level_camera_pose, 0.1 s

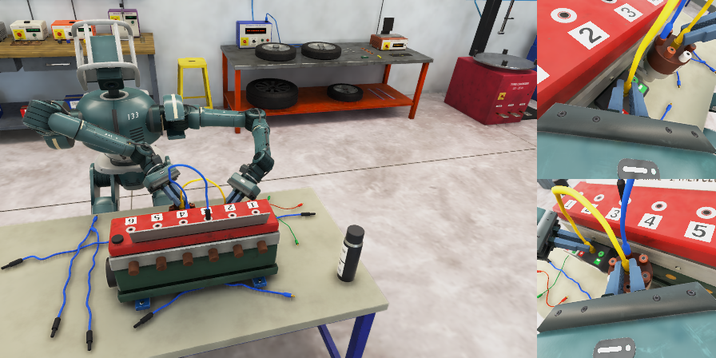R -260 741 990, 67 55 -50, -60 1 -80, 11. L -107 780 1008, -58 58 -58, -71 -1 70, 11. Base. Camera 954, 3 54 84, 100 -5 0
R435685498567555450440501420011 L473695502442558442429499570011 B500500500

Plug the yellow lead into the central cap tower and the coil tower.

R435685498567555450440501420026 L473695502442558442429499570026
